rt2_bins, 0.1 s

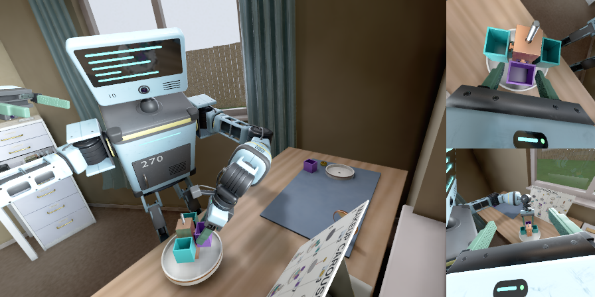R 342 -266 547, 48 81 -34, 87 -49 6, 110. L 515 -17 134, -34 -48 -81, -82 57 0, 65. Base. Camera 965 -141 589, -81 42 -40, 51 85 -14

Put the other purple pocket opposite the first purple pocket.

0 128 128 128 128 128 128 0 128 128 136 128 128 128 104 128 128 128
